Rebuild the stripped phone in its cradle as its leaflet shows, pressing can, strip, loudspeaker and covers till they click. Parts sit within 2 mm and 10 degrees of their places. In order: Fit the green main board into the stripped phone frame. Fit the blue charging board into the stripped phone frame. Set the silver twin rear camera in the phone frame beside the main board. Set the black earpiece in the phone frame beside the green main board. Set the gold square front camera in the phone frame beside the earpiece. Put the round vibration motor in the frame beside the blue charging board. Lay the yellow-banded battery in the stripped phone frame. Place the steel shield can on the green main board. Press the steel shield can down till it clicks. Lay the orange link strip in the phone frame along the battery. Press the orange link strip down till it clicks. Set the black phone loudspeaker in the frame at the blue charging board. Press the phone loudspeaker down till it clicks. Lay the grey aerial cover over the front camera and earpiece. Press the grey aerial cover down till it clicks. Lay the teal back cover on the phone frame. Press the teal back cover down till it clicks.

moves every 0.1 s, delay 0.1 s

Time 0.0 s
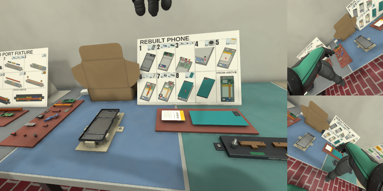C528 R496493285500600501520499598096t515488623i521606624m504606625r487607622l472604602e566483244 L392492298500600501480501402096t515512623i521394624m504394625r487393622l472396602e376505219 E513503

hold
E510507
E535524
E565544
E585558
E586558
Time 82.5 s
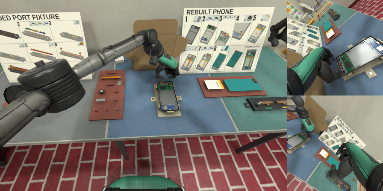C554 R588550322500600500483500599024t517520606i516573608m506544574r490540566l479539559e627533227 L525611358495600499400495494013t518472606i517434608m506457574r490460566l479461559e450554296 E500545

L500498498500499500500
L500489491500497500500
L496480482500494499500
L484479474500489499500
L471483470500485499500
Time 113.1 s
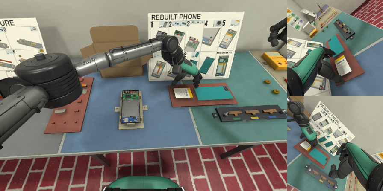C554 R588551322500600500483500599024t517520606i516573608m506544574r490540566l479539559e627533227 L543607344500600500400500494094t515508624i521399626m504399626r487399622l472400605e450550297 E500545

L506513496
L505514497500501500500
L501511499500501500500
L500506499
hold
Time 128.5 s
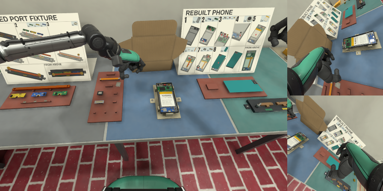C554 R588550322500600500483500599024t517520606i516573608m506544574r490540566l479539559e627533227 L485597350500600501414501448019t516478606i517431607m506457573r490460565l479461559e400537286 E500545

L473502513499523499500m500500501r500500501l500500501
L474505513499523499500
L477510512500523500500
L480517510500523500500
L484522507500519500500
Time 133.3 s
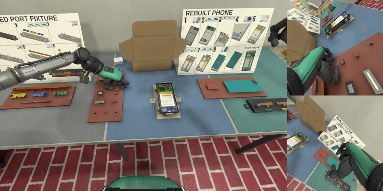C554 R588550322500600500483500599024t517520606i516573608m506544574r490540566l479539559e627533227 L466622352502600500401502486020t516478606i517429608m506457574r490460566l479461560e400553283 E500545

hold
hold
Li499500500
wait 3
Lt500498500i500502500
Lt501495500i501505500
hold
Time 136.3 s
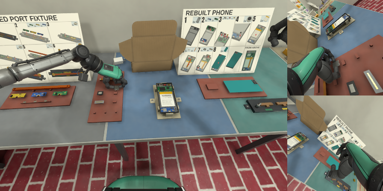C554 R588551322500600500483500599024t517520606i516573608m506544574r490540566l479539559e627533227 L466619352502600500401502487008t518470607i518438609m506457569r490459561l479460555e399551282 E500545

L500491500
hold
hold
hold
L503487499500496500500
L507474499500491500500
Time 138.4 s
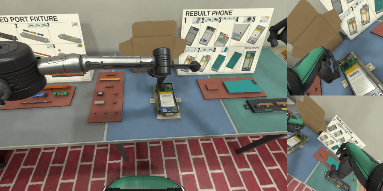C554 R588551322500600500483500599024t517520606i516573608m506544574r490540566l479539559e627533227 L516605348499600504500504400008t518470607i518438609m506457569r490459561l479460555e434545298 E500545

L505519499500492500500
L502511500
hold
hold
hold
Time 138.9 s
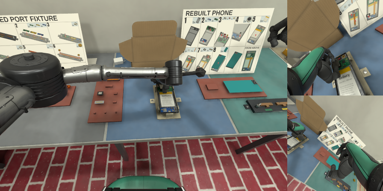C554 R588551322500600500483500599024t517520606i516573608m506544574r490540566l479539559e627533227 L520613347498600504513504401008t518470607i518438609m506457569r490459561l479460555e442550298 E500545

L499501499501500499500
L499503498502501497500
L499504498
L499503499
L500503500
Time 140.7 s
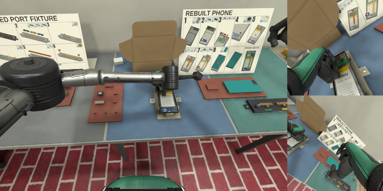C554 R588551322500600500483500599024t517520606i516573608m506544574r490540566l479539559e627533227 L520616347502600505513505401008t518470607i518438609m506457569r490459561l479460555e440553297 E500545

hold
Lt499499500
Lt500499500i500501500
Lt500501500i500499500
Lt500502499i500498500
Lt500503500i500497500
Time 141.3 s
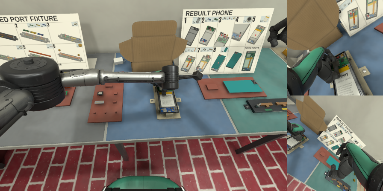C554 R588551322500600500483500599024t517520606i516573608m506544574r490540566l479539559e627533227 L520616347502600506513505401010t518471607i518437609m506457569r490459561l479460555e440553297 E500545

Lt499506500i499493500m500500502r500500502l500500502
Lt499504500i499494499m500500504r500501503l500501502
Lt499503500m500500504l500501503
Lt500501500m500500503r500500502l501501502
Lr500500502
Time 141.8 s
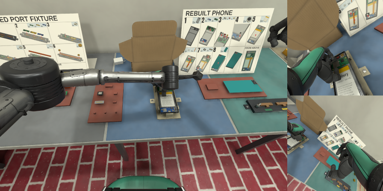C554 R588551322500600500483500599024t517520606i516573608m506544574r490540566l479539559e627533227 L520616347502600506513505401018t517476606i517430608m506457573r490460564l478461558e440553297 E500545

L500499499m500500501l500500501
L500495499l500500501
L499491500t500499500
L495488500
L491488499
L493492499
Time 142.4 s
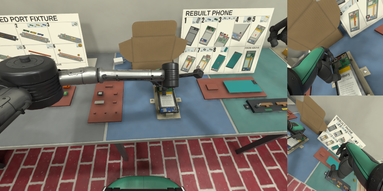C554 R588551322500600500483500599024t517520606i516573608m506544574r490540566l479539559e627533227 L519613347502600506513505401018t517476607i517430608m506457574r490460566l479461559e439551297 E500545

hold
hold
hold
L503500495497500500500
L506501489494500501500
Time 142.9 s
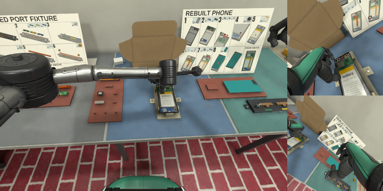C554 R588551322500600500483500599024t517520606i516573608m506544574r490540566l479539559e627533227 L517611347502600506513505401017t517476606i517430608m506457574r490460566l479461559e437551297 E500545

L508504487493500501500
L507506488493500501500
L505507492495500500500
L502508497497500500500
L500508499
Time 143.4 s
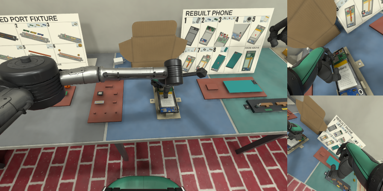C554 R588551322500600500483500599024t517520606i516573608m506544574r490540566l479539559e627533227 L520614341501600494513494401017t517476606i517430608m506457574r490460566l479461559e441553297 E500545

L500507499e501500500
L500508500e501500500
L500511500
L500514499
L500515498i499498503
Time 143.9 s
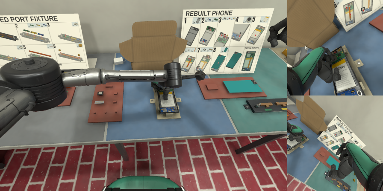C554 R588551322500600500483500599024t517520606i516573608m506544574r490540566l479539559e627533227 L521617341501600494513494401017t517476606i518432605m506457574r490460566l479461559e441553297 E500545

L500515498
Li499497505
hold
L500513498t500501502i499497506
L500506498i499496506
L500497498i498495506
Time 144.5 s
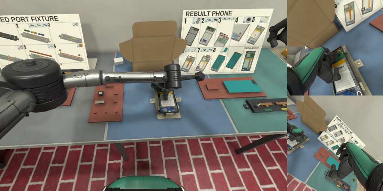C554 R588551322500600500483500599024t517520606i516573608m506544574r490540566l479539559e627533228 L521617342501600496513496401016t517475606i518432605m506457574r490460566l479461559e442554298 E500545

L500488499i499495505
L499482500t500500499
L499485500i500501499
L499494499i501503497
Li501503497
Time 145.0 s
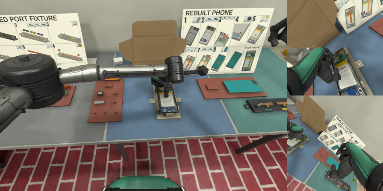C554 R588551322500600500483500599024t517520606i516573608m506544574r490540566l479539559e627533227 L520611341501600494512494401019t517476606i516428611m506457574r490460566l479461559e440551297 E500545

hold
L500498499t500498500i500504499
L499489492t500496500i500505499e496493502
L495480484e490489502
L481479478501501500500t500501500i500501500e476490500
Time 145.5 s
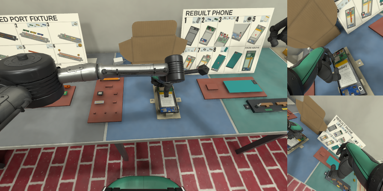C554 R588551322500600500483500599024t517520606i516573608m506544574r490540566l479539559e627533227 L520609339501600493512493401015t517474606i517433608m506457574r490460566l479461559e440550298 E500545

L467483478502502500500t500500499i500502499m500500499r500500499l500500499
L454490492t500501500i500501500m500500501r500500501l501500500
L447496509501501501500r500500501
L445500518501502501500t500499500i500502500m500500499r500500499l500499499e452492484
L446500519501502500500t500500501i500500501m500499500r499500500l500500501e454491481
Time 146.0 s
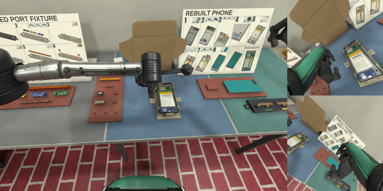C554 R588551322500600500483500599024t517520606i516573608m506544574r490540566l479539559e627533227 L501602334500600497510497401013t517474606i518435607m506457574r490460566l479461559e419546295 E500545

L446500519501501500500t500498500i500502500m500500499r500500499l500500499e458493478
L447501520501501500500i500499500m500500501r500500501l500500501e462495477
L448502523502501500500e467495477
L450505526502501500500e474497479
L457510533502501500500e486501487
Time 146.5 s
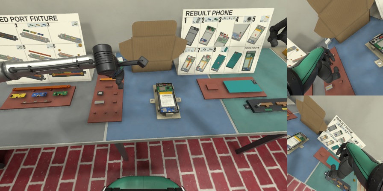C554 R588551322500600500483500599024t517520606i516573608m506544574r490540566l479539559e627533227 L472602345500600499508499400011t517471606i518436608m506457574r490460566l478461559e397542283 E500545

L466518537502501500500e496504496
L477523533501501500500
L487524527501501500500
L493521519
L496517511
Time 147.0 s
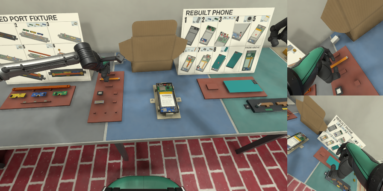C554 R588551322500600500483500599024t517520606i516573608m506544574r490540566l479539559e627533227 L455612363500600501505501400011t517471606i518435608m506457574r490460566l478461560e395544281 E500545

L499510505
L500503501501500500500
L501500500
hold
hold
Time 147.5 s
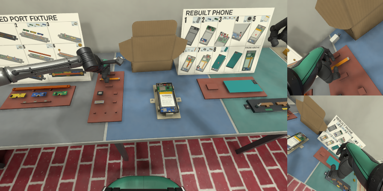C554 R588550322500600500483500599024t517520606i516573608m506544574r490540566l479539559e627533227 L454616366500600502505502400011t517471606i518435608m506457574r490460566l478461560e396547282 E500545

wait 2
L501502499501502500500
L502504499
L500505500
L500505500
L500504500
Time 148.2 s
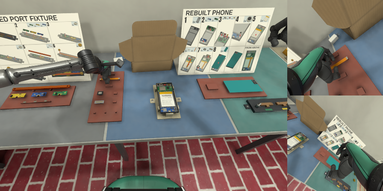C554 R588551322500600500483500599024t517520606i516573608m506544574r490540566l479539559e627533227 L454618366500600503504503400011t517471606i518435608m506457574r490460566l478461560e397547281 E500545

L500504500
L500503500
L500502500
L500501500
hold
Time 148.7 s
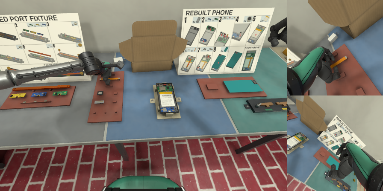C554 R588551322500600500483500599024t517520606i516573608m506544574r490540566l479539559e627533227 L455620366500600503503503400011t517471606i518435608m506457574r490460566l478461560e397548282 E500545

Lt500498500i500503500
Lt501496500i501505500
Lt501496500
Lt500496500i500505500
Li500505500
Lt500498500i500505500
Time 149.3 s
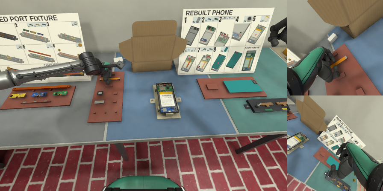C554 R588551322500600500483500599024t517520606i516573608m506544574r490540566l479539559e627533227 L455620366500600503503503400004t518467606i518440608m506457574r490460566l478461560e397549282 E500545

Lt500498500i501505500
Lt500502500i500501500
Lt500499499i500502498m500500499r500500498l501500499
Li500501498m500500497r500500497l501500497
Li500502499
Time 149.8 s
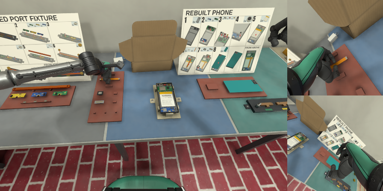C554 R588551322500600500483500599024t517520606i516573608m506544574r490540566l479539559e627533227 L455620366500600503504503400002t517467606i519444608m507457574r490460566l479461559e397548282 E500545

Lm500500497r500500497
Lm500500497l500499498
L500498500t500499500i500502500r500499498
L500496500
L500494500
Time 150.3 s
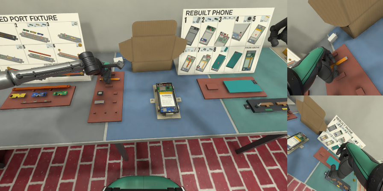C554 R588551322500600500483500599024t517520606i516573608m506544574r490540566l479539559e627533227 L455620366500600503504503400000t517465606i519445608m507456569r490460562l479460555e397548282 E500545

L500494500t500498499i500503499m500500499r500500499
L500493500
hold
L500498500
hold
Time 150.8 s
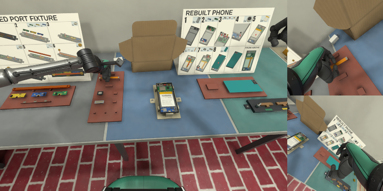C554 R588551322500600500483500599024t517520606i516573608m506544574r490540566l479539559e627533227 L455617366500600503503503400000t517465606i519446608m507457568r490459561l479460555e396547281 E500545

hold
L503488493500504501500
L506476484500508501500e489486493
L510471473500513500500e483483488
L516472465500518499500
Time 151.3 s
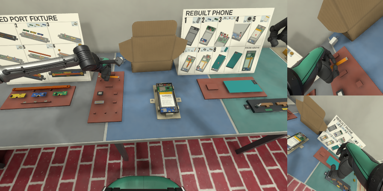C554 R588551322500600500483500599024t517520606i516573608m506544574r490540566l479539559e627533227 L456610361499600503495503400000t517465606i519447608m507457568r490459561l479460555e394545280 E500545

L524478463499521500500
L530484465499522500500
L537492470499522500500
L543496474499522499500
L547499477499522499500e513498514
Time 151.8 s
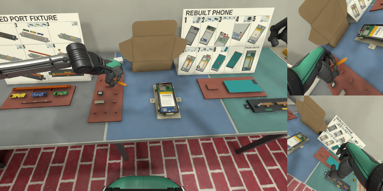C554 R588550322500600500483500599024t517520606i516573608m506544574r490540566l479539559e627533227 L472601343501600503457503410000t517465606i519447608m507457568r490459561l479460555e389540275 E500545

L547500478500521499500
L546500479500521500500
L546500479500521500500
L546499479500521499500
L546500479500521499500e526499518
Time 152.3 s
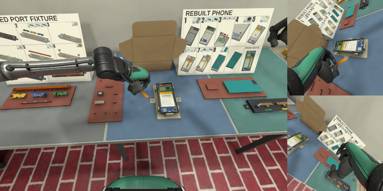C554 R588551322500600500483500599024t517520606i516573608m506544574r490540566l479539559e627533227 L498602332502600503425503434000t517465606i519447608m507457568r490459561l479460555e398541284 E500545

L546500480500522499500e530498519
L545501483500522500500e532500518
L541506493499523500500
L536510506500524499500
L525516516500520498500
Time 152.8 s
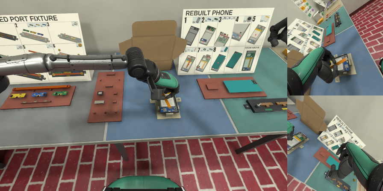C554 R588551322500600500483500599024t517520606i516573608m506544574r490540566l479539559e627533227 L522603324502600501404502471000t517465606i519447608m507457568r490459561l479460555e416541294 E500545

L513521520500514499500
L505521518500509499500
L502517512500506499500
L501509506
hold
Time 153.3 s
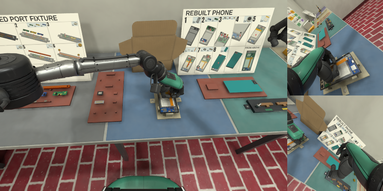C554 R588551322500600500483500599024t517520606i516573608m506544574r490540566l479539559e627533227 L528613332504600499400504492000t517465606i519447608m507457568r490459561l479460555e428550296 E500545

L499500500501500500500
hold
hold
L500500500
L500500500501499500500
L501501500501497500500
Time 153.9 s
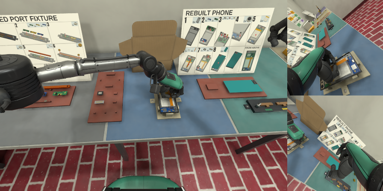C554 R588551322500600500483500599024t517520606i516573608m506544574r490540566l479539559e627533227 L528613332504600500400504493000t517465606i519447608m507457568r490459561l479460555e428550296 E500545

L500501501502495500500
L500502502502495500500
L500502502502497500500
L501502500501499500500
L500503500
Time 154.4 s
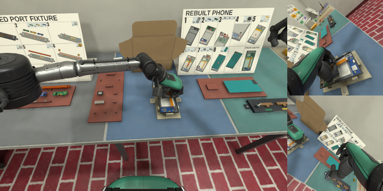C554 R588551322500600500483500599024t517520606i516573608m506544574r490540566l479539559e627533227 L528614333504600504401504486000t517465606i519447608m507457568r490459561l479460555e428550296 E500545

L500504500e502498501
L500503500
L500502500
L499504499
L500504500
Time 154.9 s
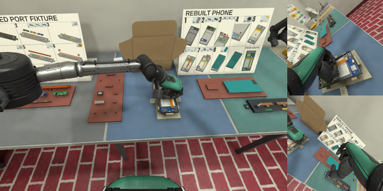C554 R588551322500600500483500599024t517520606i516573608m506544574r490540566l479539559e627533227 L528616333504600504401504486000t517465606i519447608m507457568r490459561l479460555e428550296 E500545

L500500500
hold
hold
hold
hold
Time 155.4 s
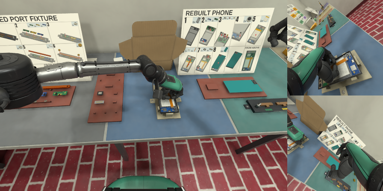C554 R588551322500600500483500599024t517520606i516573608m506544574r490540566l479539559e627533227 L528616333503600504401504486000t517465606i519447608m507457568r490459561l479460555e428550296 E500545

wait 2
L500499500
hold
Lt501497500
Lt501499500i500499499m500500502r500500501l500500501
Lt500503502i499493500m500501503r500500502l500500502
Lt500506501i499490500m500501504r500501505l500500503
Li499490500m500501503l500500502
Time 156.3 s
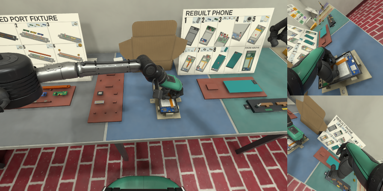C554 R588551322500600500483500599024t517520606i516573608m506544574r490540566l479539559e627533227 L528616333503600504401504486000t517465606i519443607m507457570r490459562l478460556e428550296 E500545

Lt500504500i499495500m500500502r500500502l500500502
Lt500503499m499499502r500500501
Ll500501501
Lt501500500
L500496500t500499500
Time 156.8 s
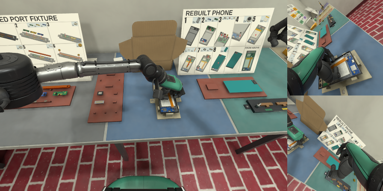C554 R588551322500600500483500599024t517520606i516573608m506544574r490540566l479539559e627533227 L528616333503600504401504486010t517472606i518436608m506457574r490460566l478460559e428550296 E500545

L500491500
L499488504
L498488508
L499492507
hold
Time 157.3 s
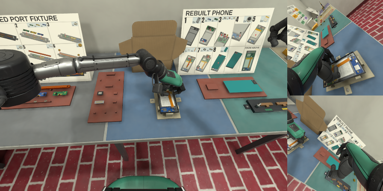C554 R588551322500600500483500599024t517520606i516573608m506544574r490540566l479539559e627533227 L528611336504600504401504486009t517470606i518436608m506457574r490460566l478461559e428548297 E500545

L500499500
hold
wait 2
L500496491499500502500
L499493482498500505500
L499495477498500506500
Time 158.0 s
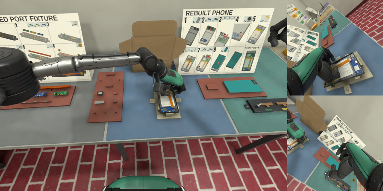C554 R588551322500600500483500599024t517520606i516573608m506544574r490540566l479539559e627533227 L528610332500600502401500486009t517470606i518436608m506457574r490460566l478461559e428546297 E500545

L500501476497500506500e502490502
L500507482497500505500
L500511490
L499508497
hold
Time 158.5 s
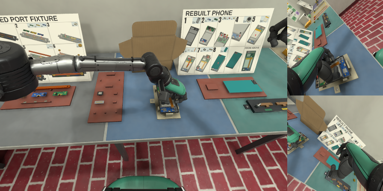C554 R588551322500600500483500599024t517520606i516573608m506544574r490540566l479539559e627533227 L527613324493600499401493486009t517470606i518436608m506457574r490460566l478461559e428544298 E500545

hold
hold
L500501499500500501500
L499503498
L499504498
L499504499
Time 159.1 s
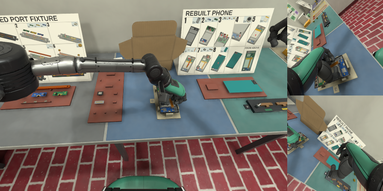C554 R588551322500600500483500599024t517520606i516573608m506544574r490540566l479539559e627533227 L527614324493600499401493486009t517470606i518436608m506457574r490460566l478461559e429545298 E500545

L500504500
L500503500
L500503499
L500503500
L500503500
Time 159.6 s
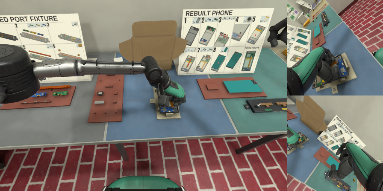C554 R588551322500600500483500599024t517520606i516573608m506544574r490540566l479539559e627533227 L527616324493600499401493486009t517470606i518436608m506457574r490460566l478461559e429546297 E500545

hold
L500500500
hold
hold
hold
Li500500501
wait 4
L499500500
L498500499
L497500499
L497500500
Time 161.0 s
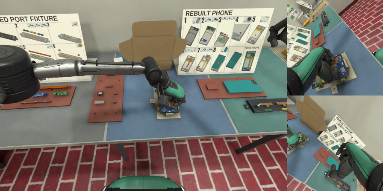C554 R588551322500600500483500599024t517520606i516573608m506544574r490540566l479539559e627533227 L527616324493600499401493486009t517470606i518436608m506457574r490460566l478461559e429546297 E500545

L497500500
L498500500
L499500500
hold
hold
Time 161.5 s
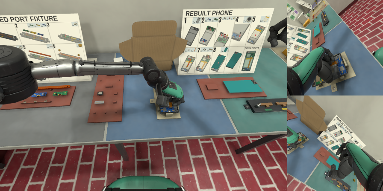C554 R588551322500600500483500599024t517520606i516573608m506544574r490540566l479539559e627533227 L526616324493600499401493486009t517470606i518436608m506457574r490460566l478461559e428546297 E500545

Li499500499
L501500500
L503500500
L503498500
L502495500i500500501
